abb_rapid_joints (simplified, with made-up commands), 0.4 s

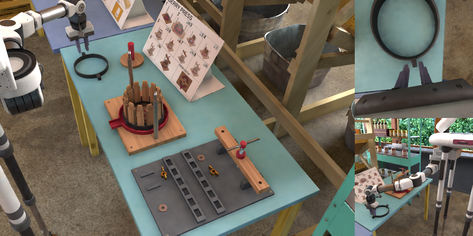R joints -93 85 100 60 90 79 117, 534 580 35, 0 0 -100, -100 -10 0, 25. Torso joints 677. Base. Camera 276 -909 1135, 31 61 -73, 91 -42 3
MoveAbsJ [-93.2,84.6,99.6,60.0,89.9,78.9,117.2], v10, fine, tool0;
g_MoveTo 25.2;
Set_torso [676.5];
Set_base [0.0,0.0,0.0];

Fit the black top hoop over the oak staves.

MoveAbsJ [-92.6,82.5,100.7,58.7,90.9,76.9,118.1], v80, fine, tool0;
